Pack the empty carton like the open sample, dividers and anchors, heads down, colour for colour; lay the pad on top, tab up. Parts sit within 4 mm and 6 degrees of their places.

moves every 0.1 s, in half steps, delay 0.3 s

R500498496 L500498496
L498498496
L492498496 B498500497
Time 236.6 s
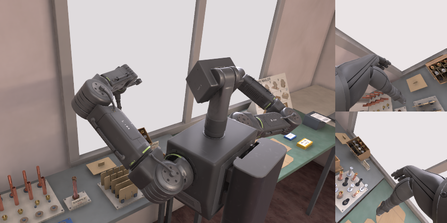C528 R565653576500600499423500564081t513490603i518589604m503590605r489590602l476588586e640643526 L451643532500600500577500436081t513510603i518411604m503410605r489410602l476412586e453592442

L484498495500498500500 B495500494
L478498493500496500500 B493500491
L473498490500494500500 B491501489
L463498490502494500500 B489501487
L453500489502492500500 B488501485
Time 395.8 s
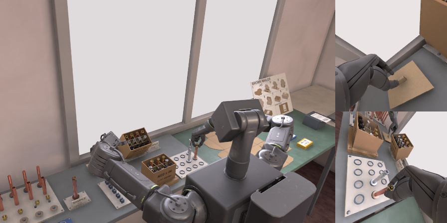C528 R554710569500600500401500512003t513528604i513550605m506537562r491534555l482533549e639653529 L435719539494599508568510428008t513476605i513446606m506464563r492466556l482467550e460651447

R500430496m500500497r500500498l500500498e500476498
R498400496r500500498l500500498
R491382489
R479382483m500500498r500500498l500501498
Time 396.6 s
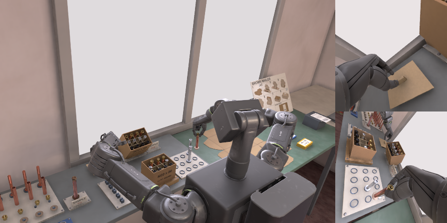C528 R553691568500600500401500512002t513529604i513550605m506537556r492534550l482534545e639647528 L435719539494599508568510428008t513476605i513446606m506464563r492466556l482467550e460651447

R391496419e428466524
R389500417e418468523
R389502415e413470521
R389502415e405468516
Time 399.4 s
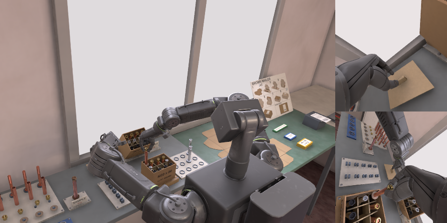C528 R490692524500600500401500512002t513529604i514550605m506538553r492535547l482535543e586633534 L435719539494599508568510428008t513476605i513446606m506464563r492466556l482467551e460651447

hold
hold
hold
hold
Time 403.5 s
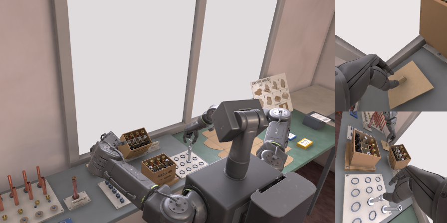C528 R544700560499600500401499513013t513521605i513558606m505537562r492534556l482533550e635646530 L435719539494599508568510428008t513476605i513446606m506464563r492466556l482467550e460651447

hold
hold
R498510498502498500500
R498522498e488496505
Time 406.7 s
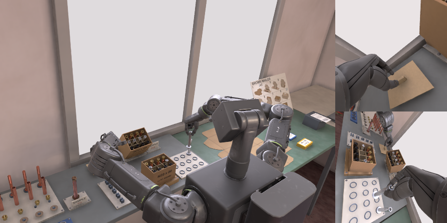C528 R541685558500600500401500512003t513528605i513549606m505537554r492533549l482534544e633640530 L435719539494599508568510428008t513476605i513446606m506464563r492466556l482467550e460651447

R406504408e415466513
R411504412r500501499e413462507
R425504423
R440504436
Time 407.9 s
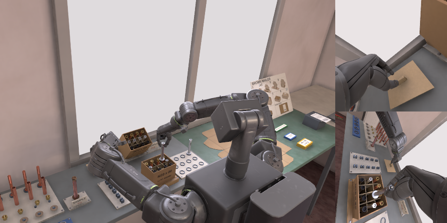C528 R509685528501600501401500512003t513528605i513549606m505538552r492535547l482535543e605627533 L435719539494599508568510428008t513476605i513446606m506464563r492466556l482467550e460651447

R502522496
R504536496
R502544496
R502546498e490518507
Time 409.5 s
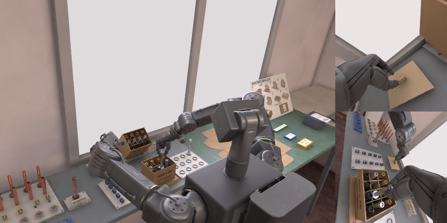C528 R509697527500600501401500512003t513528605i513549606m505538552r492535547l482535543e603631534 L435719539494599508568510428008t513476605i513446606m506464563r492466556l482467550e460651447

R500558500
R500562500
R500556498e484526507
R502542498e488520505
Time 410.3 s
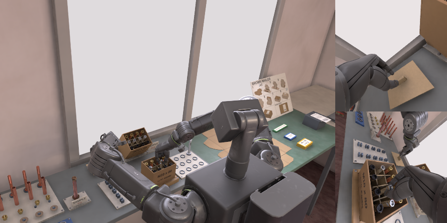C528 R509710528501600499401501512003t513528605i513549606m505538552r492535547l482535543e600637536 L435719539494599508568510428008t513476605i513446606m506464563r492466556l482467550e460651447

Rt500498500i500501500
Rt500498500i500502500
Rt500496500i499503500
Rt500497500
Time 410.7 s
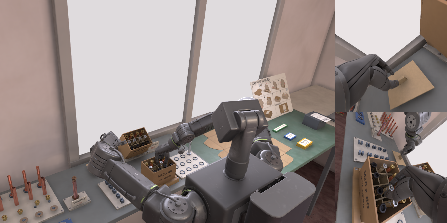C528 R509712528501600500401501512006t512526605i513551606m505538552r492535547l482535543e599638536 L435719539494599508568510428008t513476605i513446606m506464563r492466556l482467550e460651447

Rt501499500i500502500m500500501r500500501l500500501
Rt500501500m500499504r500499503
R502496498m500497504l500498504
R502482498m500497505r500499505l500499503
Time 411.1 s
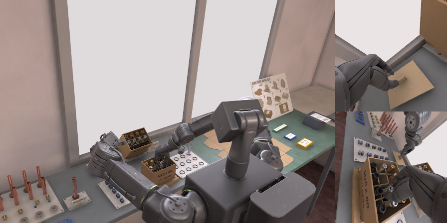C528 R509712528501600500401501512011t512523605i513554606m505538552r492535547l482535543e599638536 L435719539494599508568510428008t513476605i513446606m506464563r492466556l482467550e460651447

R502466498t500501500m500500505r500500504l501498503
R502446498m500501504r500500503l501499503
R506436502t500499500i499501500m500501503r500500502
R519438523t500497500i499503500
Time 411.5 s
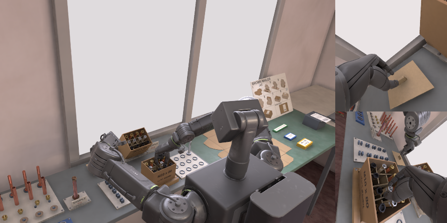C528 R509711528501600500401501512008t512524605i513554606m505535558r492533552l482534547e600638536 L435719539494599508568510428008t513476605i513446606m506464563r492466556l482467550e460651447

R537448546m500500502r500500501l500500501e550490495
R557464576e568504496
R574478595e576520497
R582488605e578532497
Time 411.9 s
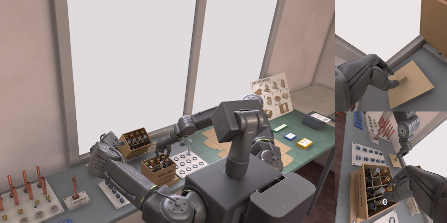C528 R510701530501600500401501512011t512522605i512556606m505536561r492533555l482533549e603634535 L435719539494599508568510428008t513476605i513446606m506464563r492466556l482467550e460651447

R585492609e572536494
R583494609502500500500e562538494
R583496609e551534493
R584500607502500500500e540532494
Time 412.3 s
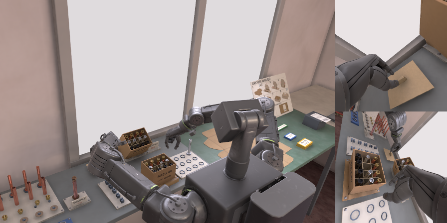C528 R522697546501600499401501512013t512521605i512557606m505536562r492533555l482533550e615636535 L435719539494599508568510428008t513476605i513446606m506464563r492466556l482467550e460651447

R582504605e528528496
R572512595e516526499
R561518578e508524500
R543520555e500516502
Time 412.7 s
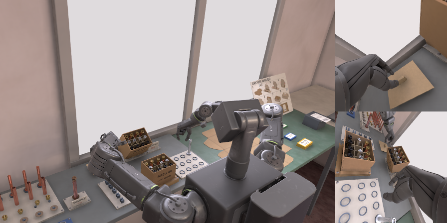C528 R536697564500600500401500512013t512521605i512557606m505536562r492533555l482533550e626642533 L435719539494599508568510428008t513476605i513446606m506464563r492466556l482467550e460651447

R528518534
R513510517
hold
hold
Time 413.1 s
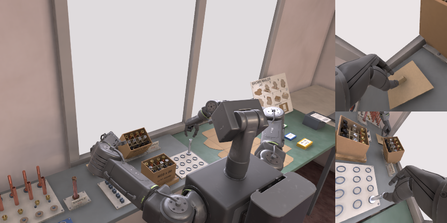C528 R546700577500600500401500512013t512521605i512557606m505536562r492533555l482533550e628646533 L435719539494599508568510428008t513476605i513446606m506464563r492466556l482467550e460651447

hold
R500510496
R500522496500500502500
R498536496
R498540498
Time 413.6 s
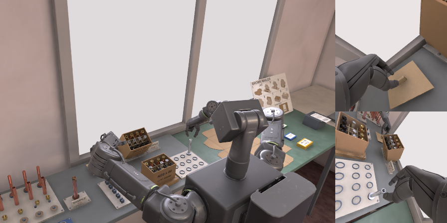C528 R547701579500600500401500512013t512521605i512557606m505536562r492533555l482533550e628647533 L435719539494599508568510428008t513476605i513446606m506464563r492466556l482467550e460651447

R498538498
R500528498
R500516496
hold
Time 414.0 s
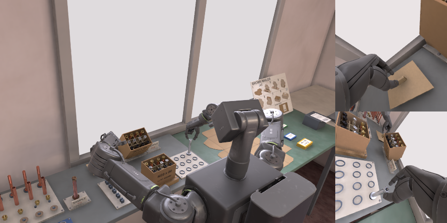C528 R546706579499600500401500512013t512521605i512557606m505536562r492533555l482533550e628649534 L435719539494599508568510428008t513476605i513446606m506464563r492466556l482467550e460651447

hold
Rt500505500i500495500
Rt500507500i501493500
Rt500507500i501492500
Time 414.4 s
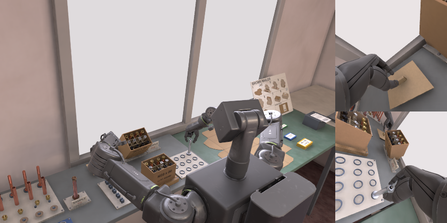C528 R546710579499600500401499512013t512521605i512557606m505536562r492533555l482533550e628650534 L435719539494599508568510428008t513476605i513446606m506464563r492466556l482467550e460651447

Rt500506499i501492499
Ri500495499
Rt501506498i501494498m500500499
Rt501510497i502490497m500500498r500501498l500501498
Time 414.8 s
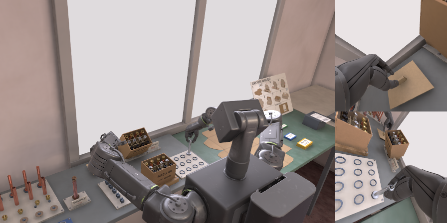C528 R546710579499600500401499512004t512527605i513551606m505536562r492533555l482533550e628650534 L435719539494599508568510428008t513476605i513446606m506464563r492466556l482467550e460651447

Rt501511496i502489496m500500497r500500497l501500498
R500494498t501511497i502489496m500500497l501500498
R500480498m500500497r500500498l501500498
R500458498t502511497m500500497r500500498l500500498
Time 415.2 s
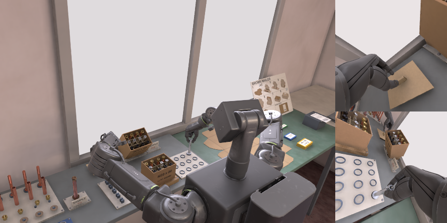C528 R546710579499600500401499512002t512528605i513549606m505536562r492534555l482533549e628650534 L435719539494599508568510428008t513476605i513446606m506464563r492466556l482467550e460651447

R500424496e502472496
R498392494m500500497r500500498l500500498e502460494
R491378483
R480382471m500500498r500500498l500501498
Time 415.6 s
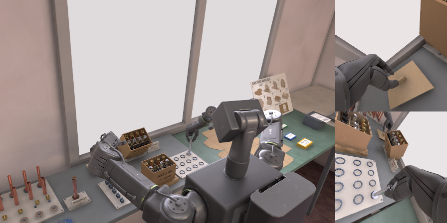C528 R547708579500600500401500512002t512528605i514549606m505536558r492534551l483533546e628650534 L435719539494600508568510428008t513476605i513446606m506464563r492466556l482467550e460651447

R459410447
R441440424t503511497m500501498r500501498
R426470403e476466501
R416486393
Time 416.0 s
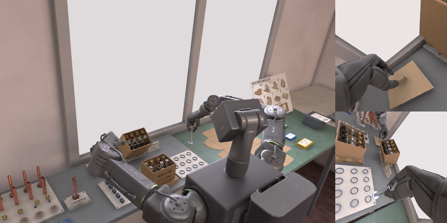C528 R545690577499600500401499512002t512528605i514549606m506536555r492533549l482533544e629643532 L435719539494599508568510428008t513476605i513446606m506464563r492466556l482467551e460651447

R413498386500500500500
R411502384r499501499l500501499
R411502382e438460504
R411502382
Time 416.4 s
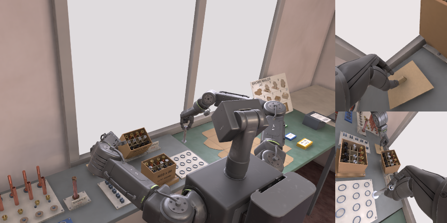C528 R534683564500600500401500512002t513528605i514549606m506537553r492534548l482534543e626638532 L435719539494600508568510428008t513476605i513446606m506464563r492466556l482467550e460651447

R413502384
R417502389
R426502401e418464493
R437500416
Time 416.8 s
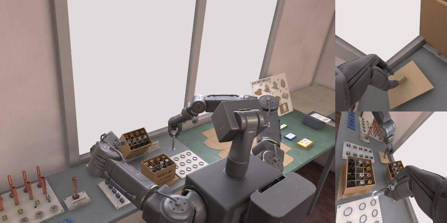C528 R520684545500600500401500512002t513528605i514549606m506537553r491535547l482535543e616631533 L435719539494600508568510428008t513476605i513446606m506464563r492466556l482467550e460651447

R456500439
R471500458
R484500475
hold
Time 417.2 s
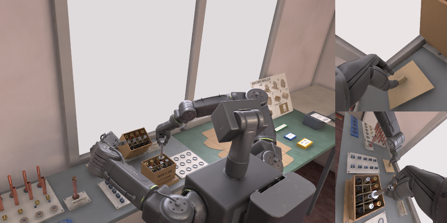C528 R507684528500600500401500512002t513528605i514549606m506537553r491535547l482535543e603625532 L435719539494600508568510428008t513476605i513446606m506464563r492466556l482467550e460651447

R496498494
R500498496
hold
hold
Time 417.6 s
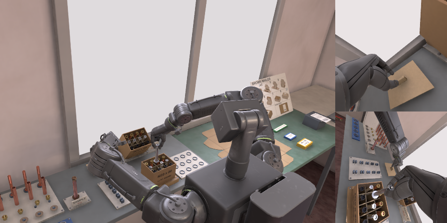C528 R502685523500600500401500512002t513528605i514549606m506537553r491535547l482535543e598623531 L435719539494599508568510428008t513476605i513446606m506464563r492466556l482467550e460651447

hold
R502508498
R502522498
R504538498
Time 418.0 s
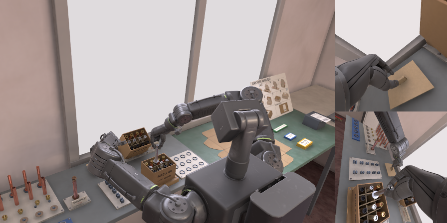C528 R502685523500600500401500512002t513528605i514549606m506537553r491535547l482535543e598623531 L435719539494599508568510428008t513476605i513446606m506464563r492466556l482467550e460651447

R502548498
R502548498
R500542496e486514505
R500532496e488510503
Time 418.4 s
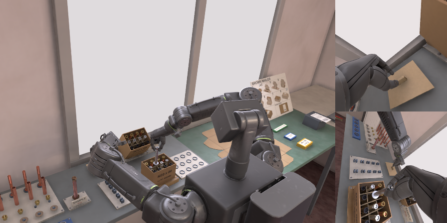C528 R502689523500600500401500512002t513528605i514549606m506537553r491535547l482535543e598625532 L435719539494599508568510428008t513476605i513446606m506464563r492466556l482467550e460651447

R502524496e490506501
R502514498
hold
Rt503511497i501490497r500501500
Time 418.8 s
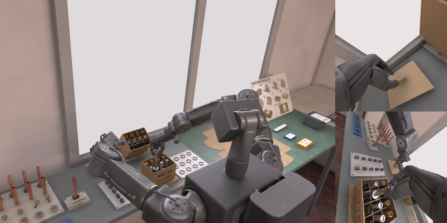C528 R502696523500600500401500512002t513528605i514549606m506537553r491535547l482535543e596627533 L435719539494599508568510428008t513476605i513446606m506464563r492466556l482467550e460651447

hold
hold
hold
R500508498
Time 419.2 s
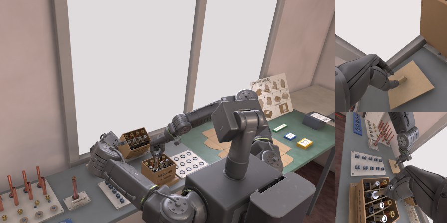C528 R503697523500600500401500512002t513528605i514549606m506537553r491536547l482535543e595628533 L435719539494599508568510428008t513476605i513446606m506464563r492466556l482467550e460651447

R502520498
R502542498
R502558498
R500562498
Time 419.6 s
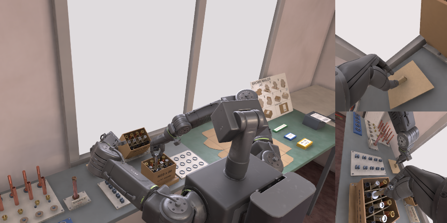C528 R503698523500600500401500512002t514529605i514549606m506537553r491536547l482535543e595628533 L435719539494599508568510428008t513476605i513446606m506464563r492466556l482467551e460651447

R500556498
R500542496
R502528496t501508497i501491497
R502514496t500503499i500497499
